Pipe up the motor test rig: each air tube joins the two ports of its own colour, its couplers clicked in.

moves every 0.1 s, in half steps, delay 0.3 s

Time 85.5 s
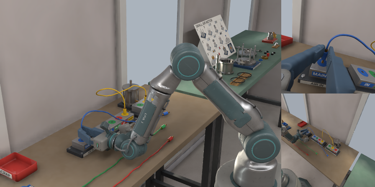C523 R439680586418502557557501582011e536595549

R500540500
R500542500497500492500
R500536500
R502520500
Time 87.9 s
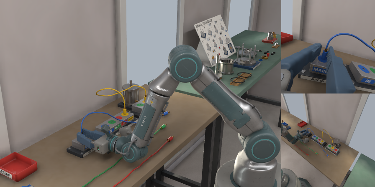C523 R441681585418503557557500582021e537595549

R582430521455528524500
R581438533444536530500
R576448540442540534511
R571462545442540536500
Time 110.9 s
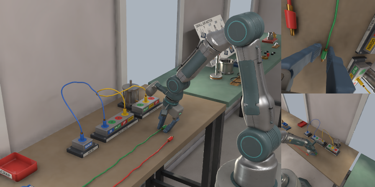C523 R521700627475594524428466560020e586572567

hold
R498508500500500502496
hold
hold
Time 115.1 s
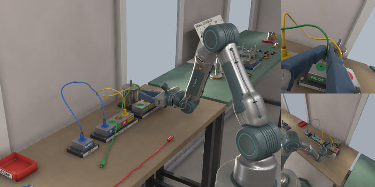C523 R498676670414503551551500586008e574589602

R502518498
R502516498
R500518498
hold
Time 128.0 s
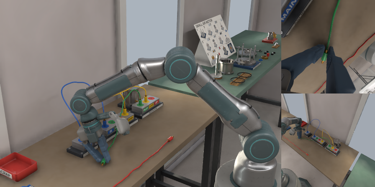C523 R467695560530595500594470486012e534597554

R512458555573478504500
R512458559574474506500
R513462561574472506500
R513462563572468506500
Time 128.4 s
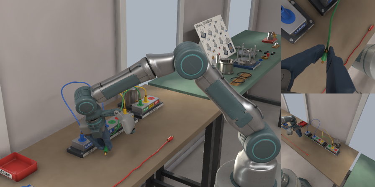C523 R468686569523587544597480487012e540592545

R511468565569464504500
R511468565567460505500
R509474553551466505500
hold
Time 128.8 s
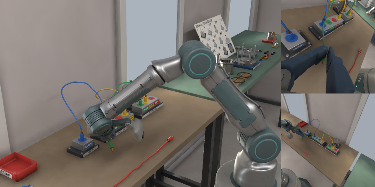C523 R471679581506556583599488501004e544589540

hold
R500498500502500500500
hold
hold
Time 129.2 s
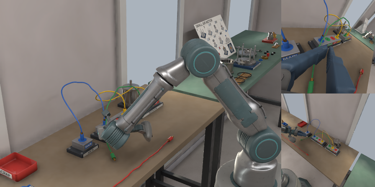C523 R471676588491537593598488514004e545588539

hold
hold
hold
R503494495489506495528
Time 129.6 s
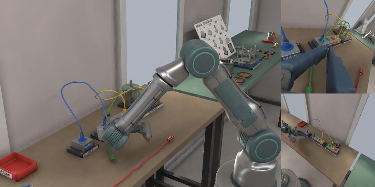C523 R471676588491536593598488514004e545588539

R505490489478512489500
R505494479461518481500
R504506473450520475500
R503514467442516472500
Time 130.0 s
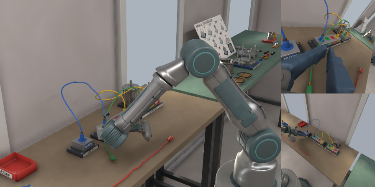C523 R471676587496542591598485511025e546588540

R503518467438510472500
R503520465434506477500
R501522465433502481500
R501528464433498483500
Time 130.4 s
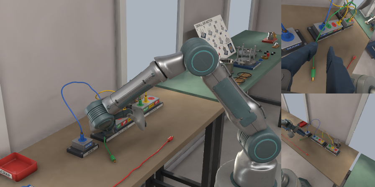C523 R472678580516571568595470508032e545588544

R501532464434494487500
R501538465444494490500
R502542471456496490500
R503538479475498491500
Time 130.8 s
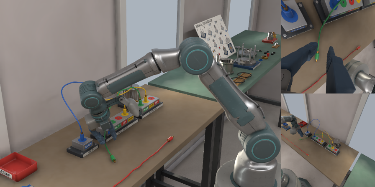C523 R471684572527591530591465525032e543590551

R503530490489498493500
R504514497
hold
hold
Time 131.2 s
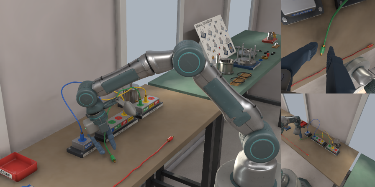C523 R471691568532594512588466534032e538594554

hold
hold
R504512499502500500489
R504524499
R506528499
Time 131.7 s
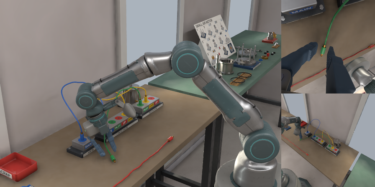C523 R472692568532594512588466534032e538594554

R506524501500500502500
R510520503
R511518505
R508516503
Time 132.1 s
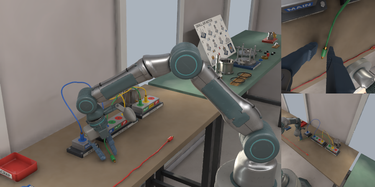C523 R472697568532594513588465534022e537595554

R504512501500500500496
R504512501
hold
hold
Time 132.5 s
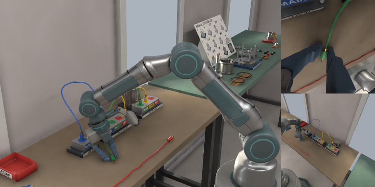C523 R473700568531594513588466534016e537595554

hold
R504508501502500498495
hold
hold
hold
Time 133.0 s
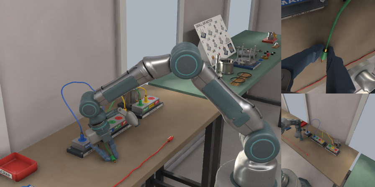C523 R473701568531594512588467534013e536595554

R504506501500500500494
hold
hold
hold
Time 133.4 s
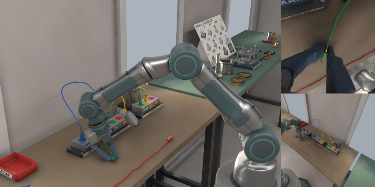C523 R473701568532594513588466534013e536596554

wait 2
R505488503503500504500
R505470505507498507500
R504446514522496511500
R505436523540494511500
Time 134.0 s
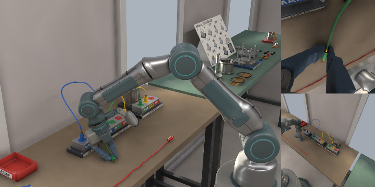C523 R473701568532594513588466533012e536595554

R505438536556492510500
R506446544568488509500
R507452550572486512500
R505456552573484514500
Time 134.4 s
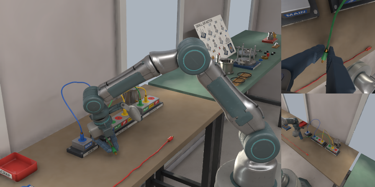C523 R474690573524590536589465529012e543589550

R506460556569480517500
R504462560567474517500
R505464562566468521500
R503466564562464524500
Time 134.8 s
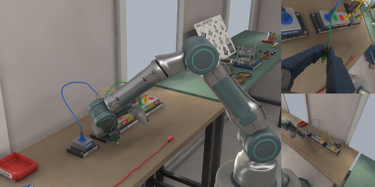C523 R475681583510565576590462521012e547587543

R500470569552458527500
R498474573545452530500
R498480575531450532500
R496486573519450534500
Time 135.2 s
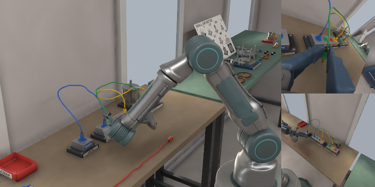C523 R475675596481528594590467528012e549585543

R492492576505452536500
R489498578495454537500
R480504575490464530500
R475508568491476521500
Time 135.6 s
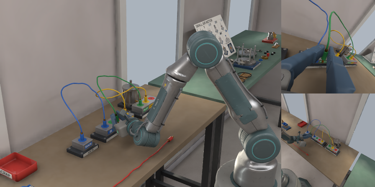C523 R473672611446506584582482554012e551584553

R474506548496490515500
R482502531
R492498513500502502500
hold
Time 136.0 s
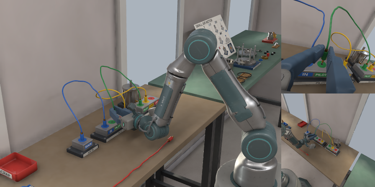C523 R468674624431500572572499569012e549587566

hold
hold
hold
hold
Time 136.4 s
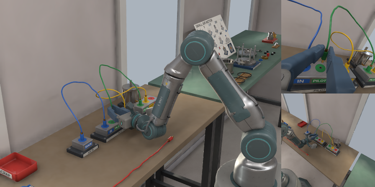C523 R467674626431500573573500569012e548588567

hold
R499496496
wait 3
R504508499
R504520501500500498500
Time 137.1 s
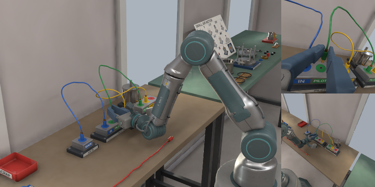C523 R467674625431500573573500569012e548588567

R504524501
R502522500
R502520498
R502518498
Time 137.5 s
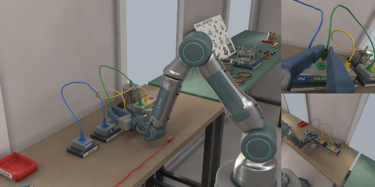C523 R467677626431500573573499569012e546590568

R502522500
R502528500498500498500
R500534500495500495500
R500536500
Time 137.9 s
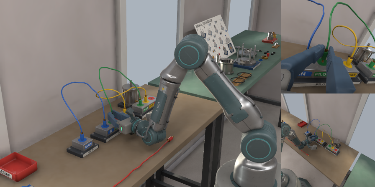C523 R467681626431499573573499569012e542592569

R500536500495500493500
R500528500
R502514500497500494500
R502504498499500496500
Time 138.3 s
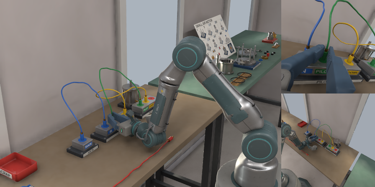C523 R467683626432499573573500568012e540595570

R504498497500500498500
R504492497
R504492499500498500500
hold
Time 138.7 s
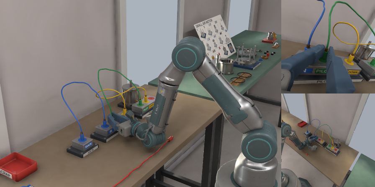C523 R467683626432500573573499568012e541594569

hold
R504496499
hold
R504496497500500500500
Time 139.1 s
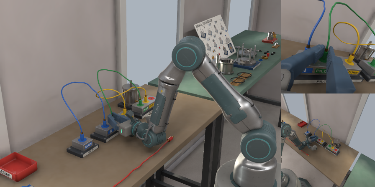C523 R467683626431501573573499569012e541593569

hold
R504496499500500500510
R504496499500500500509
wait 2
R502498498
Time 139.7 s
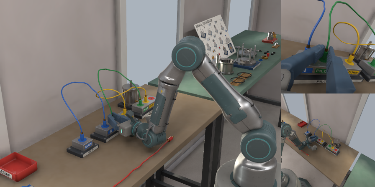C523 R467683626431500572572500569012e541594570

R509492491
R520482481500498498500
R534462469496500503500
R547444461491502507500
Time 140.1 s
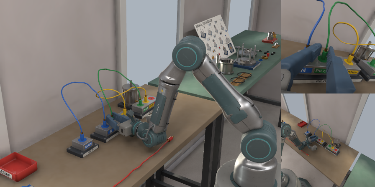C523 R468683625431500573573499569021e542593569

R561432457476512519500
R571426460460522534500
R570432464450530543500
R563446471446532548511
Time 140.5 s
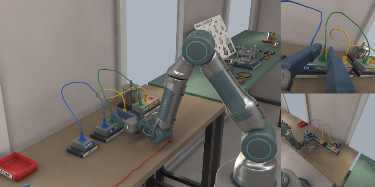C523 R476673618433502574574508567021e553584562

R555460478446532548500
R550468483448530548500
R548474483448530548500
R544480484448530550500
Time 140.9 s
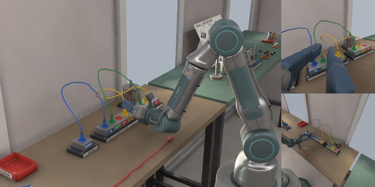C523 R489662612448512584576552539022e572574552

R542486484448532550500
R540488486448532548500
R539492487448532548500
R539494487450534547500
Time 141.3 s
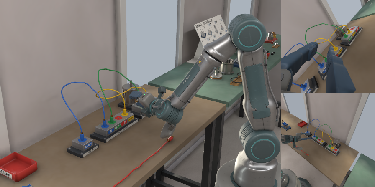C523 R498658609460528587556583500032e587570550

R535496487452536547500
R535498487452536545500
R533500489452536545500
R533502489452538545500
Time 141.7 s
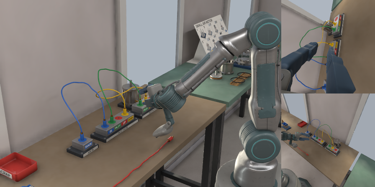C523 R505657606468546583521589459032e600568549

R531506490454540545500
R531508488453542543500
R531508488453544543500
R529510488455546543500
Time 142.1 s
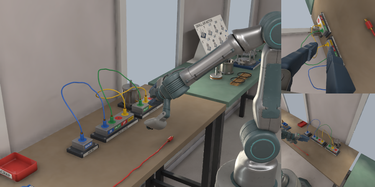C523 R511658604471563572480570431032e610568548

R527512490455546541500
R525514490457548540500
R525516490457550538500
R527518490457550538500
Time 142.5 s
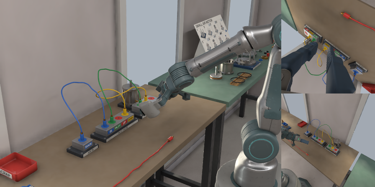C523 R517661601472576559441534427032e618569546

R525520490459552536500
R523522493459554536500
R519526493460554534500
R519528493460556532500
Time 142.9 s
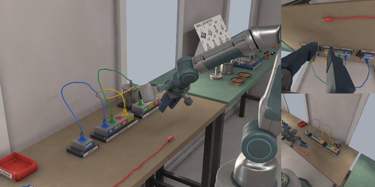C523 R522664600468583545414494450032e623570543

R517532494460556530500
R516536496459558528500
R514546498461558524500
R514554498460560520500
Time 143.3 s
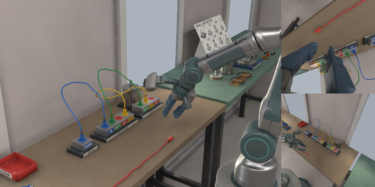C523 R525671598464587533407465492032e623570540

R508566501465550509500
R505572503471534498500
R501564504481518493500
R502544500491506491500
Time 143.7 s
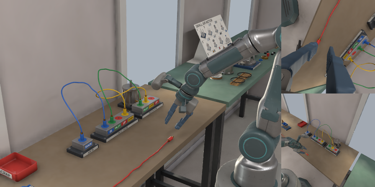C523 R527681598464590524419457540032e616569542

R504520497497500494500
hold
R502498500
hold
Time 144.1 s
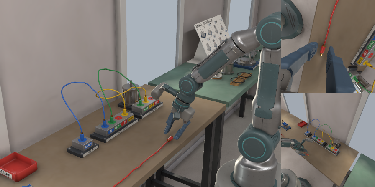C523 R527692599470594518420465550032e606568548

hold
R500514502500502500489
R499528504500506500500
R497534505500508498500
R497526505
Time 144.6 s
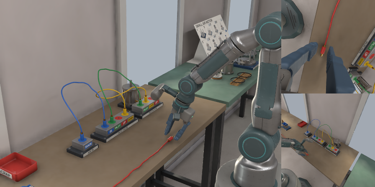C523 R527692599470594518421465550032e605568549

R497522505500502500500
R497520505
R498516502
R498512500502500500497
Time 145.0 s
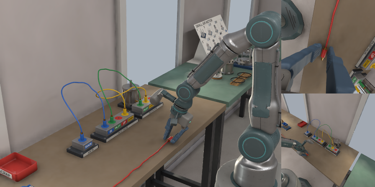C523 R526699600472594519422466553021e599568553

hold
R496510503
R496510503500500502497
hold
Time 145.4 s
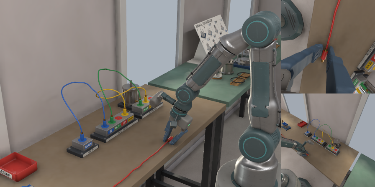C523 R526700600473594519422467553017e596569555

R496506503500500502497
R496506503502502502500
hold
hold
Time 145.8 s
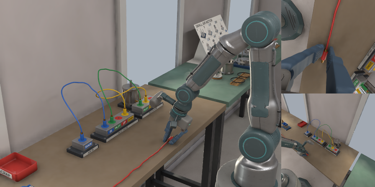C523 R526701600472594519422466553013e596569555

R498508502500500500494
hold
hold
hold
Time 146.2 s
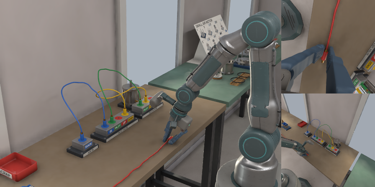C523 R526701600472594519423466553012e596569555

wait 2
R498488502503500504500
R497468508503504510500
R501444522496516515500
R503432538486532518500
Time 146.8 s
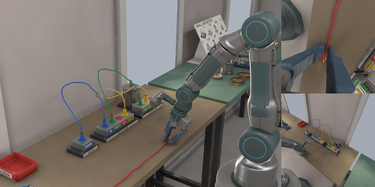C523 R526700600471594520423465553012e597569554

R502434558473544522500
R500446573463550525500
R499458583458550530500
R498464587457548536500
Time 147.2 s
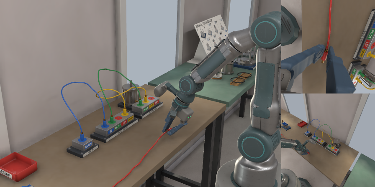C523 R525689608464591518439462570012e604568550

R494468590459546542500
R493470594464544547500
R491472596469542553500
R492474600474540558500
